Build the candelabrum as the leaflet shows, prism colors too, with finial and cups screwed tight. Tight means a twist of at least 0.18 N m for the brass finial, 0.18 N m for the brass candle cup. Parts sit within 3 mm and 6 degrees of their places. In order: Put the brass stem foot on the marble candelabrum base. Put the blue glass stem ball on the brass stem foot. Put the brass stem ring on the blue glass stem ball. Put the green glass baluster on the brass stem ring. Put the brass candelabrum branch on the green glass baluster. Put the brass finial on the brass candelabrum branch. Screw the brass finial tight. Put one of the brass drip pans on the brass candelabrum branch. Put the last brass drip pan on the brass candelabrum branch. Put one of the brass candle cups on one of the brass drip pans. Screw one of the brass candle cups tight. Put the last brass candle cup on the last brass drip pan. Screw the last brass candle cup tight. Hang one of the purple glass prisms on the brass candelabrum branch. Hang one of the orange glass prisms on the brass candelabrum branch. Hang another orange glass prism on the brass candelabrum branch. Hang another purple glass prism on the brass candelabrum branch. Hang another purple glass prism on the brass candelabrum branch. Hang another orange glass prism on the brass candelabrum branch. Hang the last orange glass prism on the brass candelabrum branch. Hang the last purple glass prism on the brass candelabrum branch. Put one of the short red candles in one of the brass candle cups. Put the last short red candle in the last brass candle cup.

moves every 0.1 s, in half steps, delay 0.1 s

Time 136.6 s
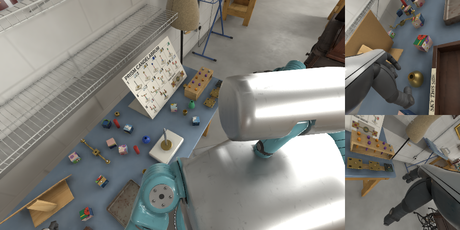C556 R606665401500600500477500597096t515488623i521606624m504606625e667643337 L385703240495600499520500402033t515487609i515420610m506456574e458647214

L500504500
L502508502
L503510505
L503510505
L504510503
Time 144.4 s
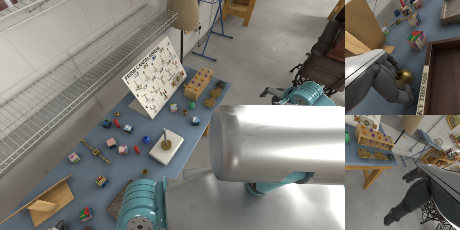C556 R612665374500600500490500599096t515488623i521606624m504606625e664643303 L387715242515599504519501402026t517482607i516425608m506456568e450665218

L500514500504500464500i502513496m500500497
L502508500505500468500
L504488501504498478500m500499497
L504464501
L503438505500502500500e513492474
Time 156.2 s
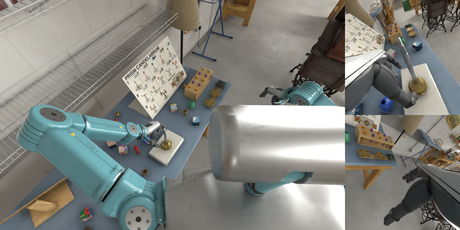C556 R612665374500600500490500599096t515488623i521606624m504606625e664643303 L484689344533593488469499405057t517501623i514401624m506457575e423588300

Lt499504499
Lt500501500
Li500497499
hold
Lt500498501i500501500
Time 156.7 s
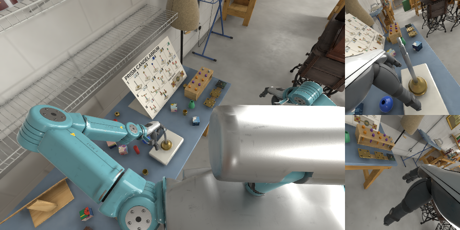C556 R612665374500600500490500599096t515488623i521606624m504606625e664643303 L484689344533593488469499405070t515512623i515398625m506457575e423588300

L481502503500496498500t500492502i500507501
L454506510499490494500t500489501i500512500
L424512518498484489500t500487501
L401516522498478486500t500490500i500504498
L391520522498474486500i500501499
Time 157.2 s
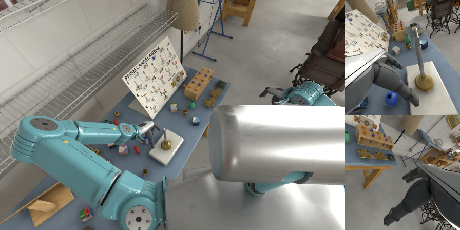C556 R612665374500600500490500599096t515488623i521606624m504606625e664643303 L476690346538592489475499403054t515502625i515410626m506457575e417593293

L389524522498474486500t500497498i500506500
L412530518498480488500t500503499i500504500
L443538511499488494500t500495500i500510500m500500498
L473532506500494498500t500497500i500502500m500500499
Lt500495500
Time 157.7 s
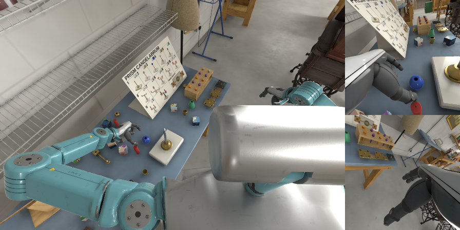C556 R612665374500600500490500599096t515488623i521606624m504606625e664643303 L452697350550587496493499400045t515496624i515415625m506456574e409609277

Lt500496500i500502500
L500500500t500498500i500499500m500500501
hold
hold
L512506502
L520514503i500499500
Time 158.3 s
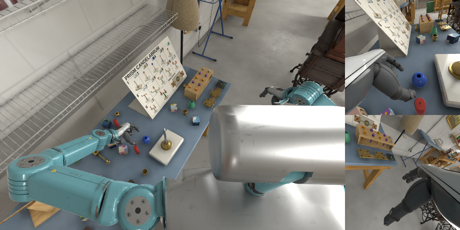C556 R612665374500600500490500599096t515488623i521606624m504606625e664643303 L451699351550587497494500400039t515491624i515417625m506457574e409611277

L524518504
L522518502
L520520501e515488543
L518520499500502498500e518486548
L518520503e523482555
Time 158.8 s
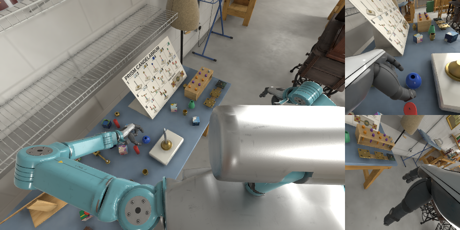C556 R612665374500600500490500600096t515488623i521606624m504606625e664643303 L456703351550587496494499400039t515491624i515416625m506457574e412609284

L515522505502498500500e526484553
L516526501e534488563
L512526500e536488561
L506514503500500502500e524496539
Le508494512
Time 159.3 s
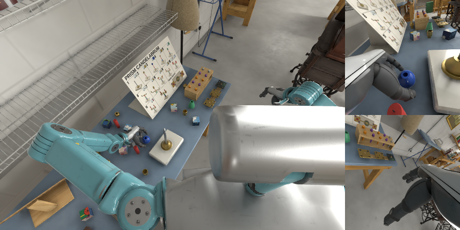C556 R612665374500600500490500600096t515488623i521606624m504606625e664643303 L461709351550586497494500400039t515491624i515416625m506457574e419606300

hold
hold
Lt500498500i500503500
Lt500496500i500505500
Lt500496500i500505500
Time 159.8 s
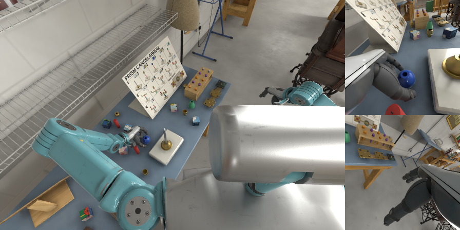C556 R612665374500600500490500599096t515488623i521606624m504606625e664643303 L461709352550587497494500400039t515491624i515416625m506457574e420605302

Lt500496500i500505500
Lt500496500i500505500
Li500505500
Lt500496500i500505500
Lt500496500i500505500
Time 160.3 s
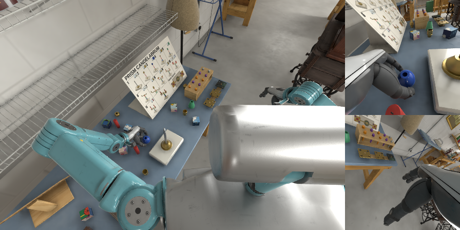C556 R612665374500600500490500599096t515488623i521606624m504606625e664643303 L461709352550587497494500400029t515485624i515424625m506457574e420605301

Lt500496500i500499500
Lt500498500i500503500
Lt501490498i501510498m500500498
Lt501484497i502518496m500500497
Lt501481496i502520495m500500497
Lt501480496i502520495m500500497
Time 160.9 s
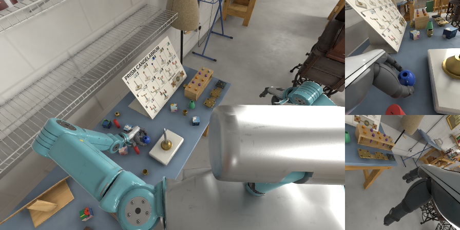C556 R612665374500600500490500599096t515488623i521606624m504606625e664643303 L461709352550587497494500400024t515481624i515427625m506456572e420605301

L500498500m500500497
L500478500m500500497
L504452499m500500497
L515428496500510500500
L527412494500520500500m500500497e520418501
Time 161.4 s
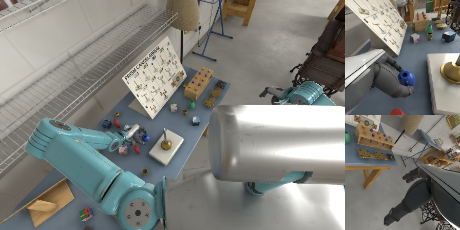C556 R612665374500600500490500599096t515488623i521606624m504606625e664643303 L461703351550587497493500400024t515482624i514428625m507456568e419602299

L535402496500526500500
L539400495500528500500m500500497e545402510
L540398493498528500500e543412499
L538400490498528500500e542416491
L538400490498528500500m500499498e547420488
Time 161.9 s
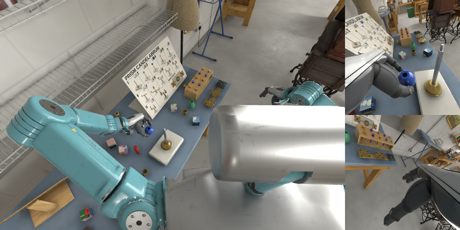C556 R612665374500600500490500600096t515488623i521606624m504606625e664643303 L471677350548587486471500404024t515482624i514428625m507456564e427579299

L540400493498528500500e544428481
L540402493500528500500e539438476
L536412494500528500500e530452477
L527448494498520500500e514478488
L519488497498512498500e500502502
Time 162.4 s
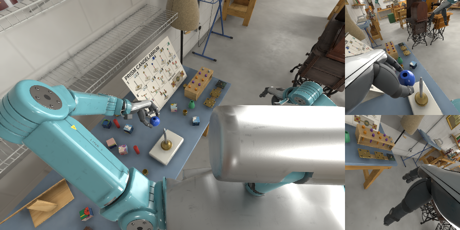C556 R612665374500600500490500599096t515488623i521606624m504606625e664643303 L480653347542587474448500415025t515482624i514428625m507455562e437561293

L510504500500506498500e495510505
L502504500
hold
hold
hold
L518500487e493502495
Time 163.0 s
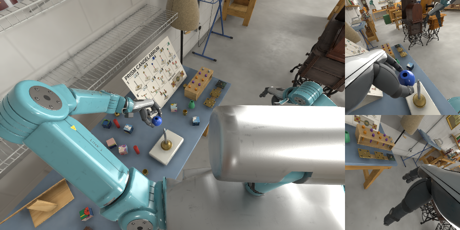C556 R612665374500600500490500600096t515488623i521606624m504606625e664643303 L482653347542587473445500416025t515482624i514428625m507455562e436562293

L535502475e486504487
L537506476500500500500e482510489
L527510484e481516495
L514516492e482520501
L503518496e485520504
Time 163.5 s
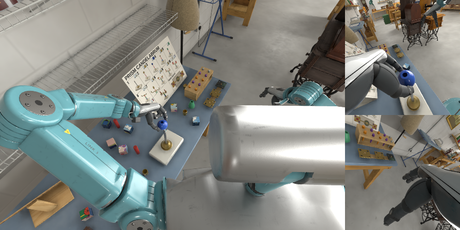C556 R612665374500600500490500599096t515488623i521606624m504606625e664643303 L489655343542587472445500416025t515482624i514428625m507455562e433564291

L500512498e489514502
L500504500
hold
L500500500
Lt500480496
L500502500
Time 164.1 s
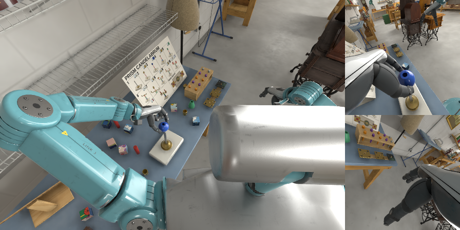C556 R612665374500600500490500599096t515488623i521606624m504606625e664643303 L489657342542587473445500416025t515482624i514428625m507455562e431566292

L500506500
L500510500
L498510502
L498508502
L500506500
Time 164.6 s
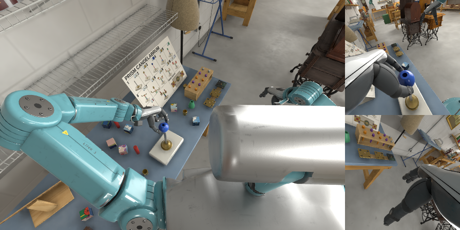C556 R612665374500600500490500599096t515488623i521606624m504606625e664643303 L489659342542587472445500416025t514482624i514428625m507455562e430568293

L500506500
L500504500
L500500500
hold
hold
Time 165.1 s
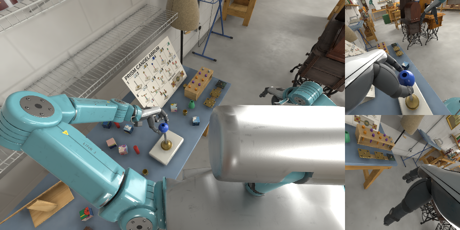C556 R612665374500600500490500599096t515488623i521606624m504606625e664643303 L489660342542587473445500416025t514482624i514428625m507455562e430569293

hold
hold
hold
L500502502
L497502504
L498502500
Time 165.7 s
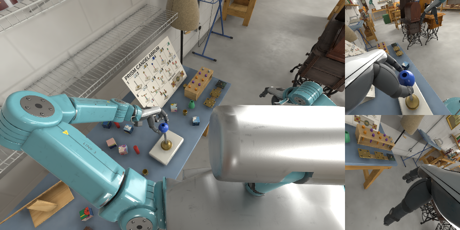C556 R612665374500600500490500599096t515488623i521606624m504606625e664643303 L489660342542587472445500416025t514482624i514428625m507455562e430569293

L499502496
L501502494
L505502497
hold
L506502501
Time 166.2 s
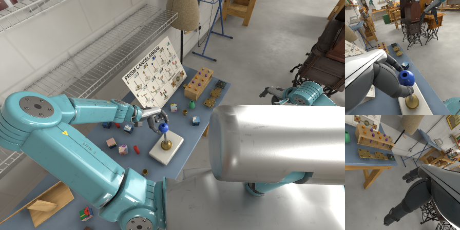C556 R612665374500600500490500599096t515488623i521606624m504606625e664643303 L489660342542587473445500416025t514481624i514428625m507455562e430569293

L503502505
L499502504
hold
L496500501
L496500499
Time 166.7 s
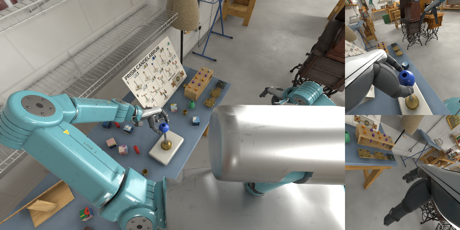C556 R612665374500600500490500599096t515488623i521606624m504606625e664643303 L489660343542587472445500417025t514481624i514428625m507455562e430569294

L496498497
L499498496
L501500496
L502500498
L502500500
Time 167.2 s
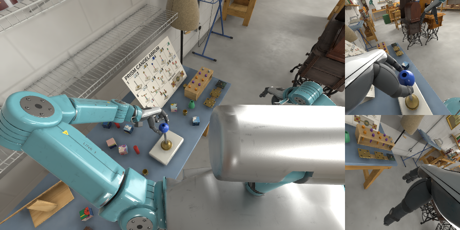C556 R612665374500600500490500599096t515488623i521606624m504606625e664643303 L489660342542587473445500416024t514481624i514427625m507455562e429569293

hold
L500498502
L498498502t502480496
hold
L498500500
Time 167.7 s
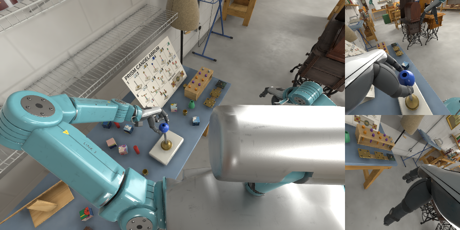C556 R612665374500600500490500599096t515488623i521606624m504606625e664643303 L489660342542587472445500416024t514481624i514427625m507455562e430569294

hold
hold
hold
L500502500
hold
L500504500
